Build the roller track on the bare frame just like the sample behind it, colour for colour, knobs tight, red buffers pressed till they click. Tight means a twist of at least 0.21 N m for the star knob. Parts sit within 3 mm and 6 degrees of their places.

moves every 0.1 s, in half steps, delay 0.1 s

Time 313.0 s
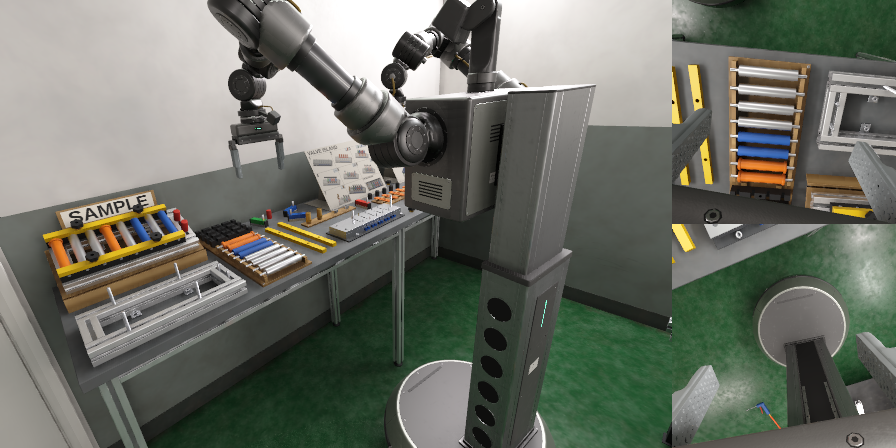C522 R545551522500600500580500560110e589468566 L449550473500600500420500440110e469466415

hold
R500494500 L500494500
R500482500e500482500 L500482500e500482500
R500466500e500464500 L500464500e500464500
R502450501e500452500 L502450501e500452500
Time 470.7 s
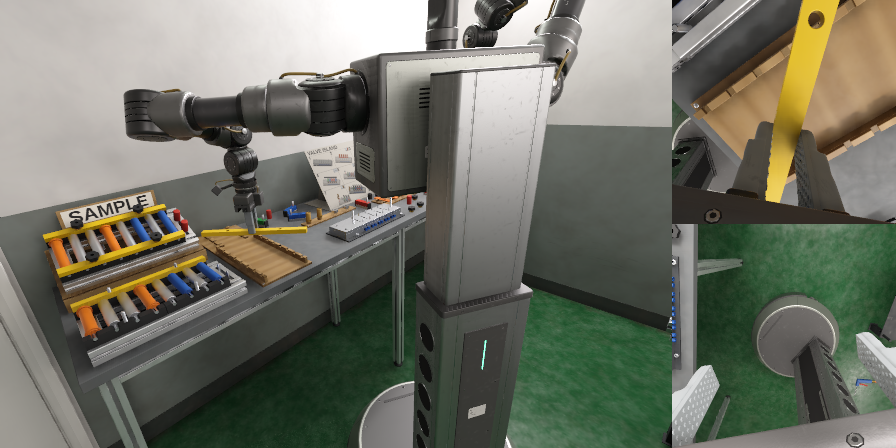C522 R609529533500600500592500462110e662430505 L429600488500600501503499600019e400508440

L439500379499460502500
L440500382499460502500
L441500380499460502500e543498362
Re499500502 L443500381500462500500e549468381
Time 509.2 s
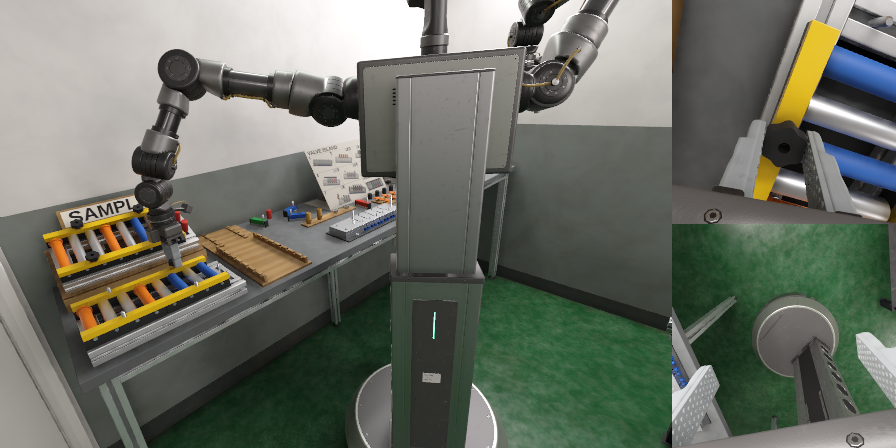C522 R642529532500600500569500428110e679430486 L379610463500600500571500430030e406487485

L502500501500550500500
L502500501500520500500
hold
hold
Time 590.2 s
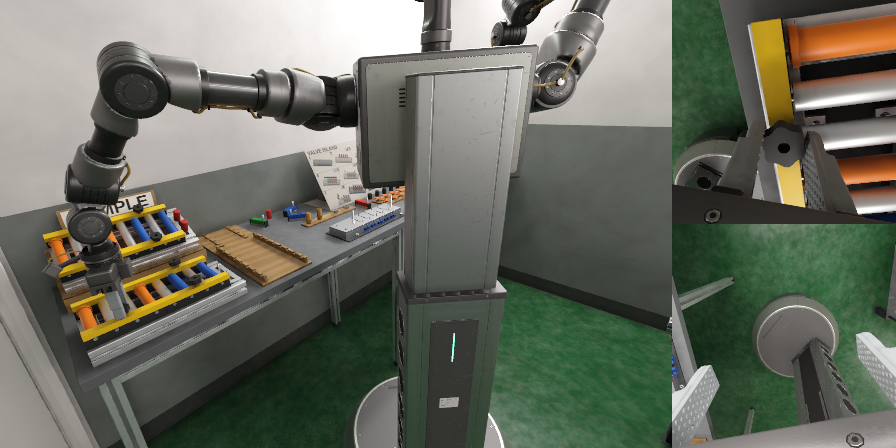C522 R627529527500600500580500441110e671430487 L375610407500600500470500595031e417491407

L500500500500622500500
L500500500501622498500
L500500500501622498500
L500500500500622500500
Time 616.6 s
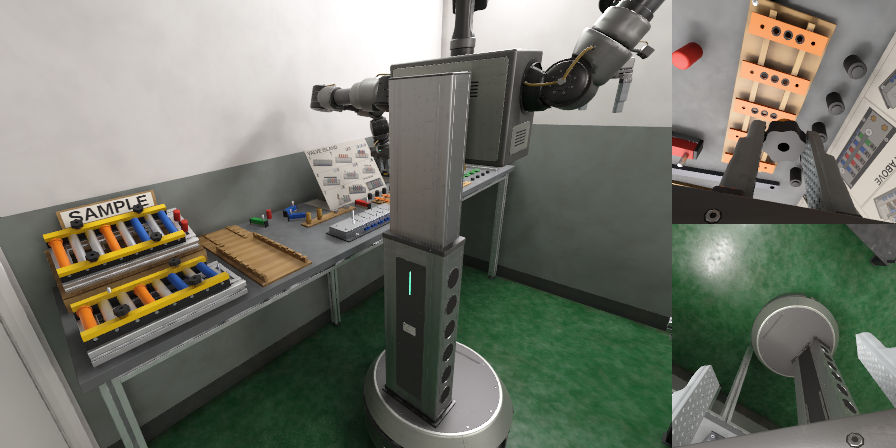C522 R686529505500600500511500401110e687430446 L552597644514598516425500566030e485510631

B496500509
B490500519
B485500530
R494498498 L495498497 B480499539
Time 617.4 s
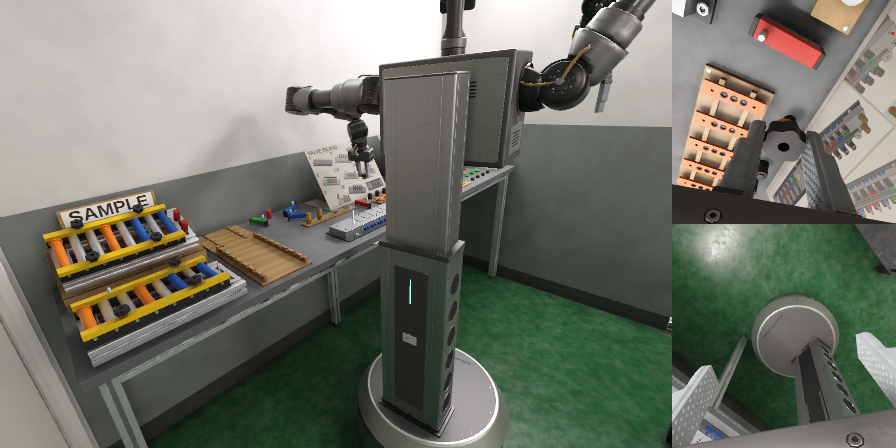C522 R676529514500600500526500404110e687430455 L522598630511598517416500554030e458510606

L496498495 B462498575
R498498499 B460497579
L498498499 B458497584
B458497584
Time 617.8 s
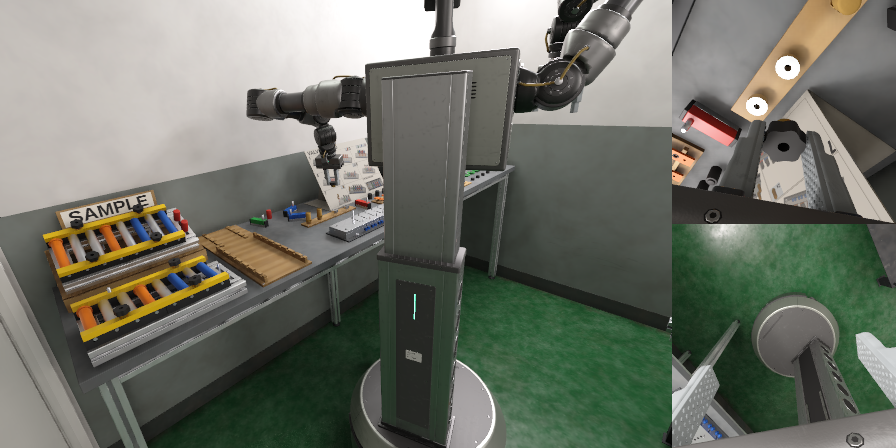C522 R661529522500600500546500411110e684430467 L486598602507598519406500535030e428510565

B457497584
B458497584
B459497581
B461497577
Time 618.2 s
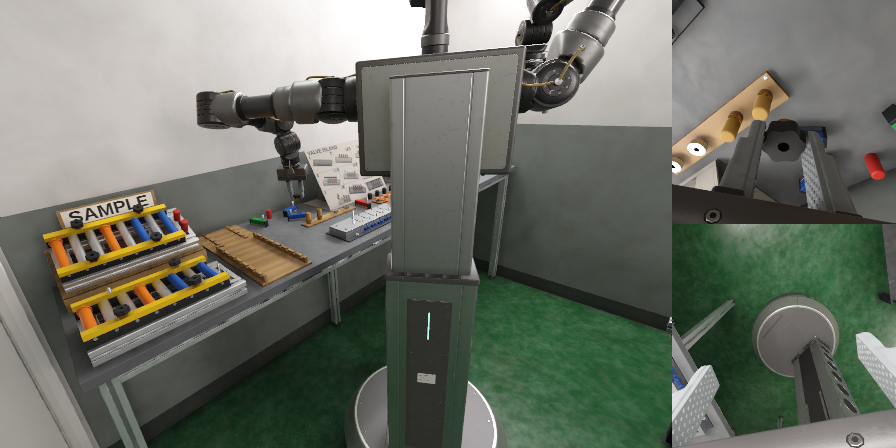C522 R643529527500600500566500425110e678430479 L453598562502598521401500511030e406510512

B463497573
B467497566
B470498558
L503500502 B475498548
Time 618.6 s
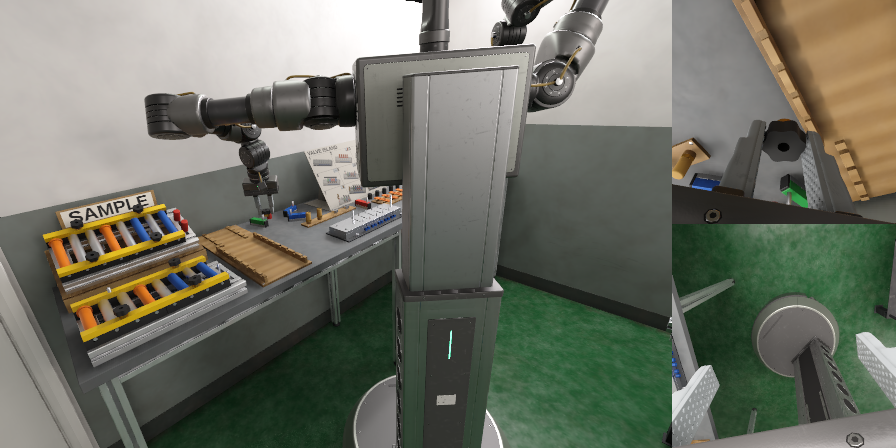C522 R625529528500600500581500441110e670430489 L432598521498598521401500489030e398510463

R503502502 B479499541
B484499532
B488499523
L501500503 B494499514
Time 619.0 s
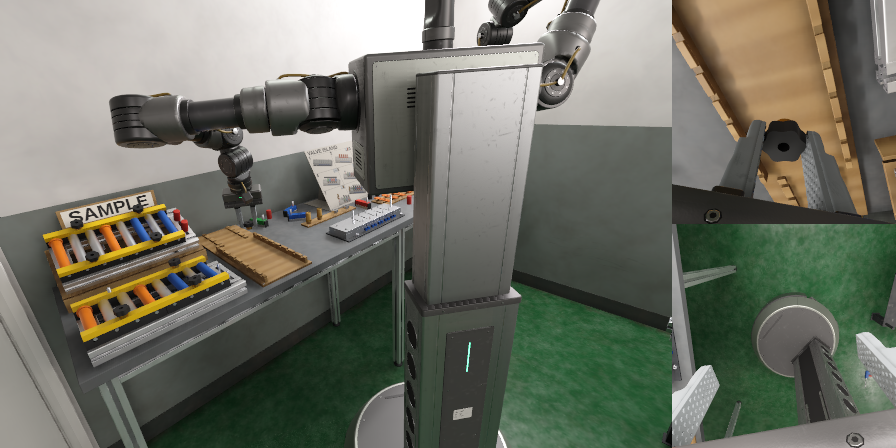C522 R616529526500600500587500451110e665430493 L425598496495598520403500477030e398510434

R502500501 L501500506
L501500506
R502502504
hold
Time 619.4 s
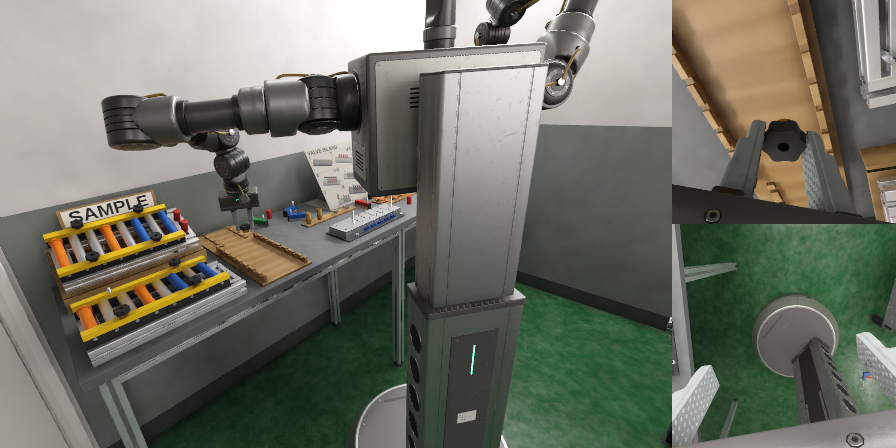C522 R614529526500600500588500453110e664430493 L424598493495598520403500475030e398511430

hold
hold
hold
hold
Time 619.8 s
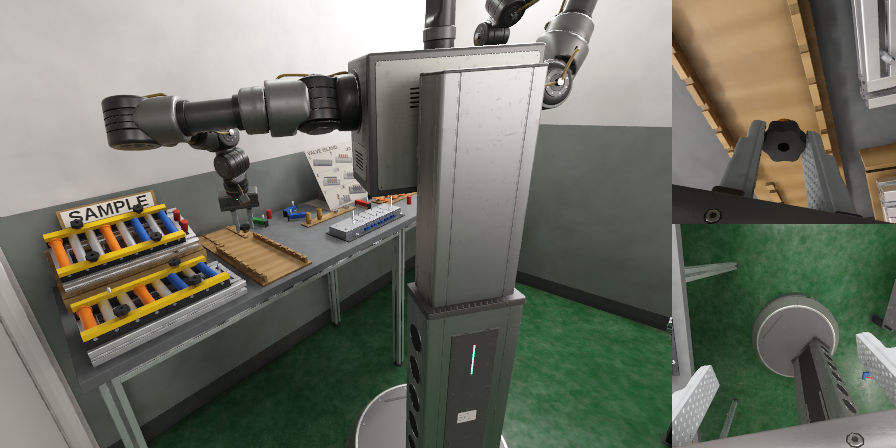C522 R614529526500600500589500454110e664430494 L424598492495598520403500475030e398511430

hold
hold
L485500487498490499500 B500500500
L466500472498480499500
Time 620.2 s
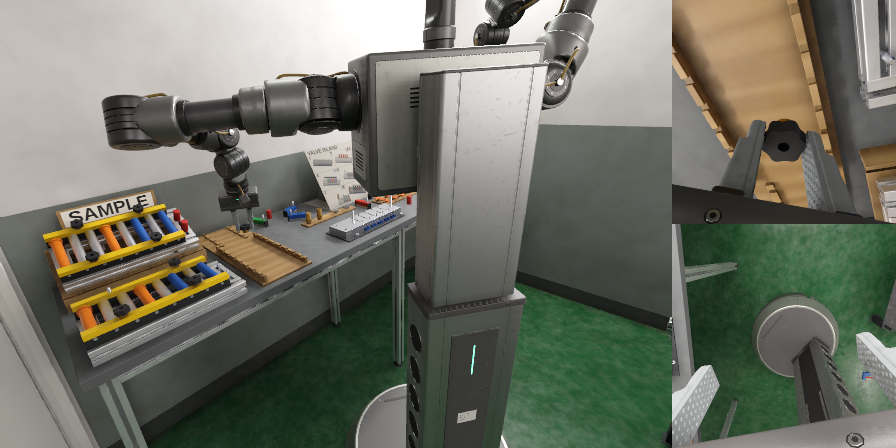C522 R614529526500600500589500454110e664430494 L424598492495598520403500475030e398511429

L438500448498464496500
L417500429496450495500
L402498416495442497500
L399498414494440498500
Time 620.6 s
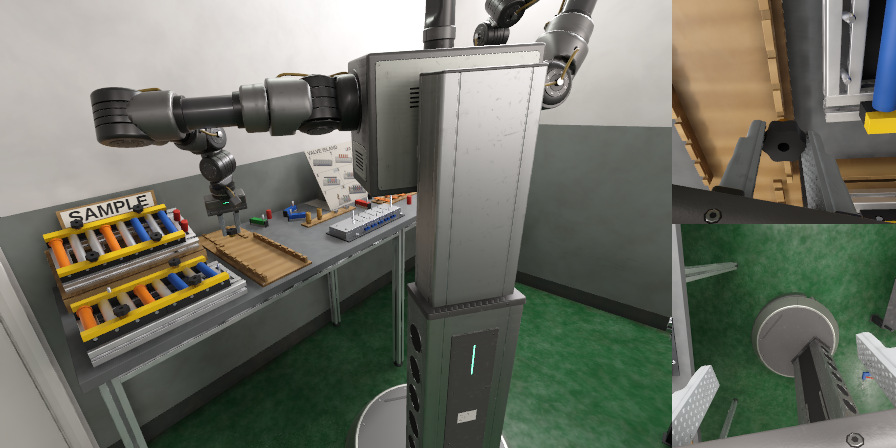C522 R614529526500600500589500454110e664430494 L413598483493598517411502454030e400507419

L396500415496438499500e522480435
L396500418497438501500
L398500416497438501500
L399498414497438501500
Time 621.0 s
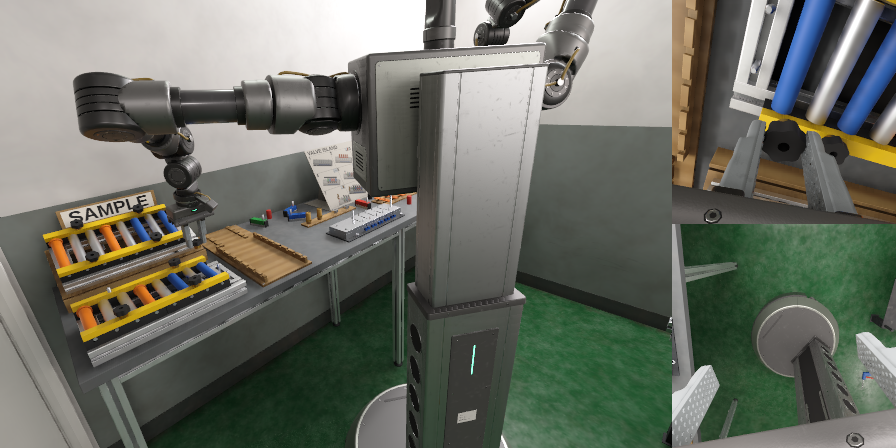C522 R614529526500600500589500454110e664430494 L393598466489599510439501421030e404502405

L399500414498438503500
L398500416499438504500e509498480
L401500418498440506500e505502489
L404498420500442507500e503508492
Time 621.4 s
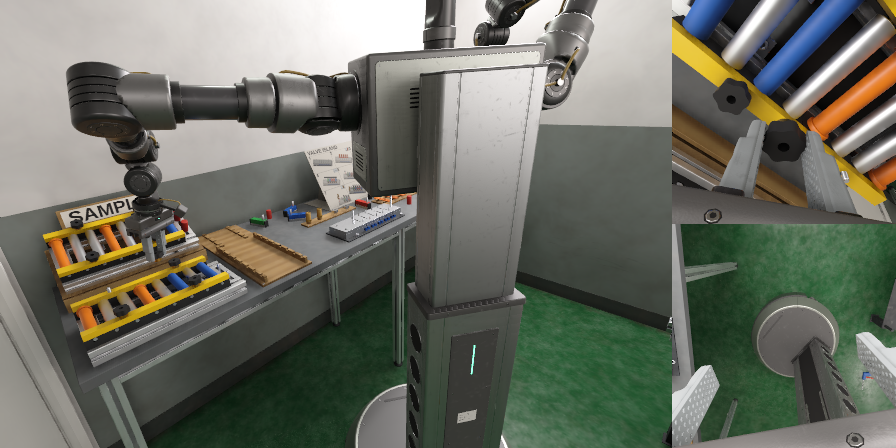C522 R614529526500600500589500454110e664430494 L372598449485599503478499402030e407499400

L415498430500450507500e498506503
L426498438501456506500
L442502451499464504500
L453508463499472504500
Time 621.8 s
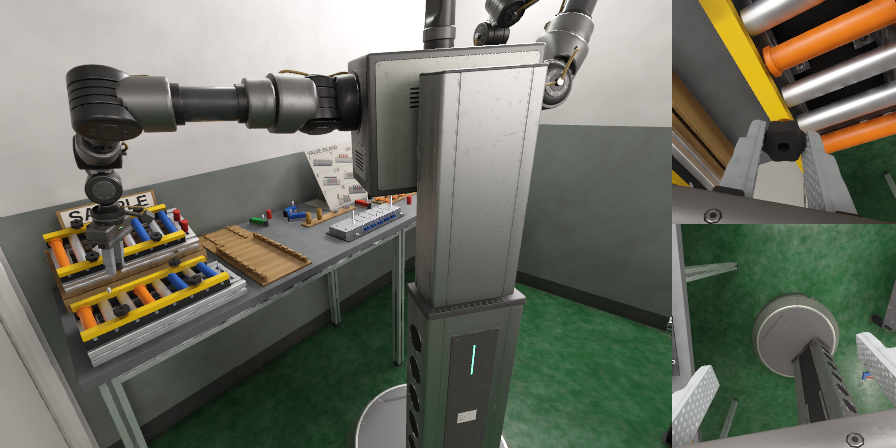C522 R614529526500600500589500454110e664430494 L354598434482598497514500401030e407501400

L467520478499484504500
L479528488501492503500
L491524496
L496516499
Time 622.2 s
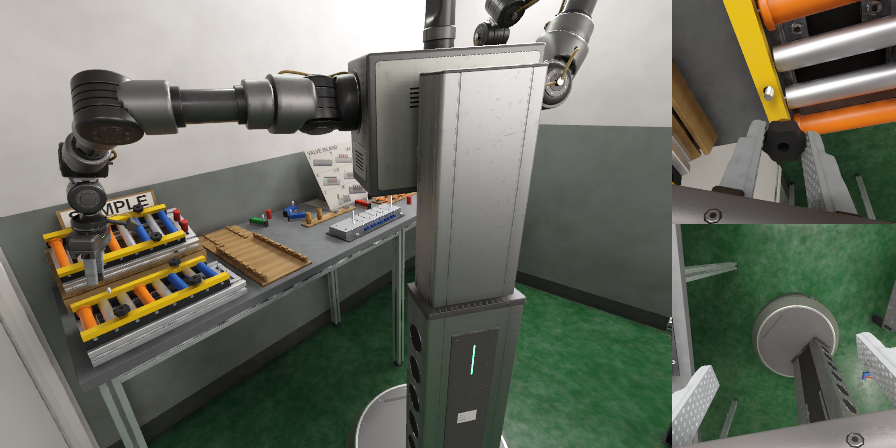C522 R614529526500600500589500454110e664430494 L347601428480598494528500404030e405503403

hold
hold
hold
L502500504500502500500
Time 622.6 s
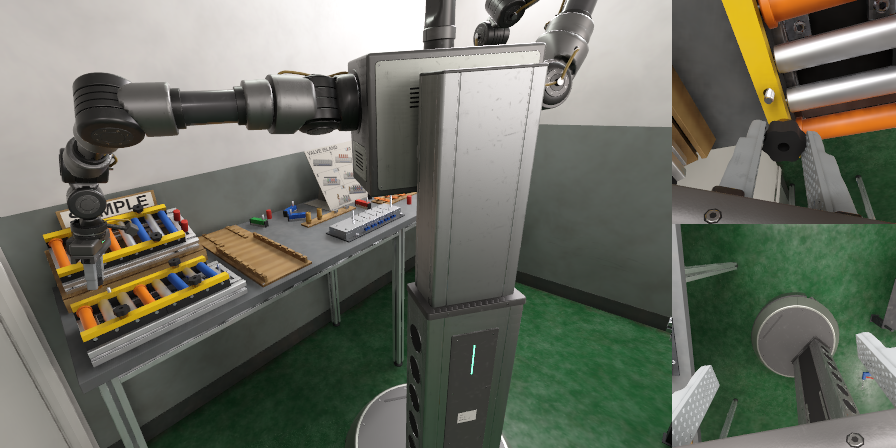C522 R614529526500600500589500454110e664430494 L346603428480598494528500404030e405503404

L505502511500504500500
L506504516500506500500
L508506517500508500500
L508508517500508500500
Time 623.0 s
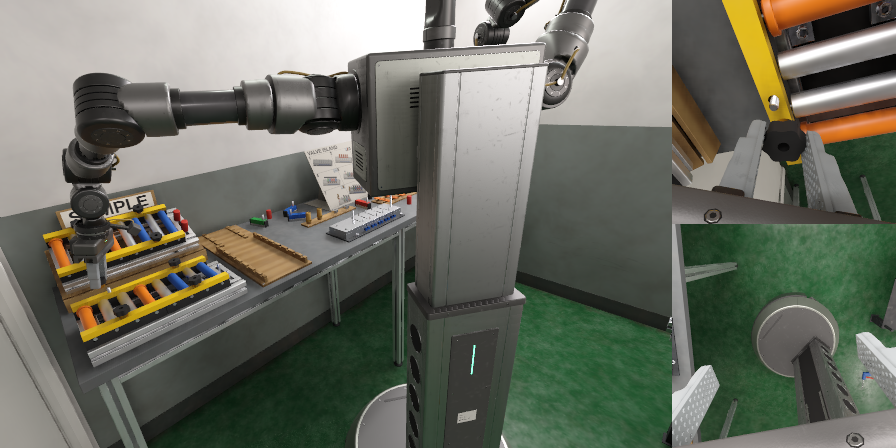C522 R614529526500600500589500454110e664430494 L347604430480598495526500403030e405503404

L506508516500508500500
L505508511500506500500
L503510507
L501516503
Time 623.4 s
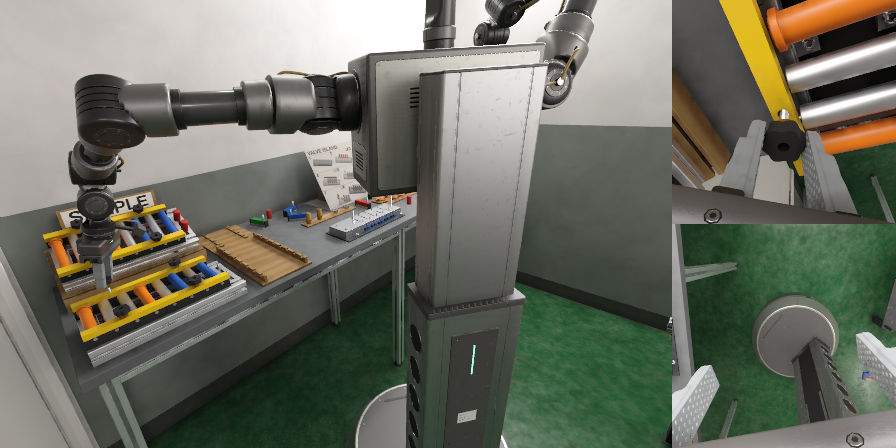C522 R614529526500600500589500454110e664430494 L348606433480598496521500402030e404504405

L501518503
L500514500
hold
hold
